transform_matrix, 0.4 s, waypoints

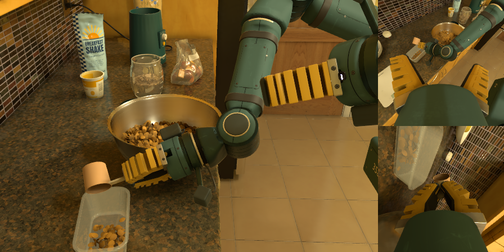R 685 51 131, 92 19 -33, 16 61 78, 1. L 447 138 340, 60 -65 -46, -77 -63 -10, 87. Camera 563 569 520, 4 -87 -49, -100 -4 -1
right matrix: -0.348 0.159 0.924 0.685 0.772 0.608 0.186 0.051 -0.532 0.778 -0.334 0.131; gripper: 0.001
left matrix: 0.226 -0.770 0.597 0.447 -0.419 -0.630 -0.654 0.138 0.880 -0.102 -0.465 0.340; gripper: 0.087

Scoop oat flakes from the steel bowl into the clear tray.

right matrix: -0.129 0.368 0.921 0.683 0.978 -0.104 0.179 0.048 0.162 0.924 -0.346 0.136
left matrix: 0.226 -0.770 0.597 0.447 -0.419 -0.630 -0.654 0.138 0.879 -0.102 -0.465 0.340
